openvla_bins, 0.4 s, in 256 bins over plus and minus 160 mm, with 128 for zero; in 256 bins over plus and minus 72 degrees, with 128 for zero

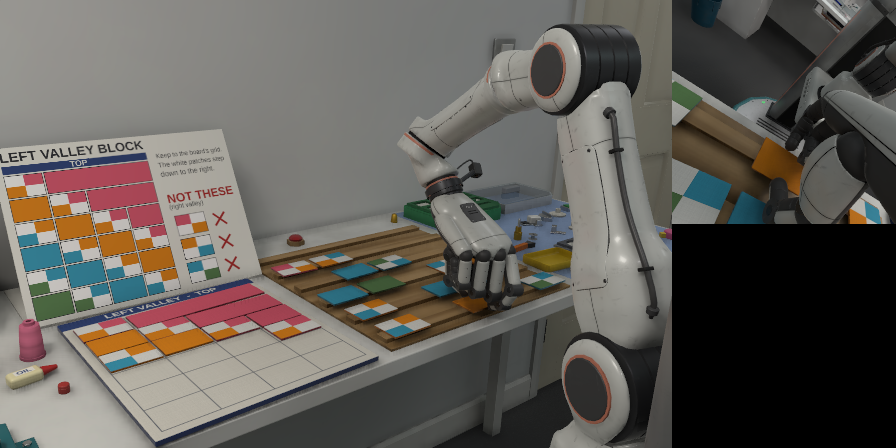R 244 139 1145, -3 95 31, 57 27 -78, 26, tips 23 33 155, 24 100 157, 9 62 105, -14 57 94, -30 56 85. Base. Camera 479, 2 -95 -30

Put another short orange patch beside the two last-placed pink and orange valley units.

129 130 128 128 128 128 47 127 128 130 128 125 128 128 128 126 128 128 127 128 128 127 128 128 128
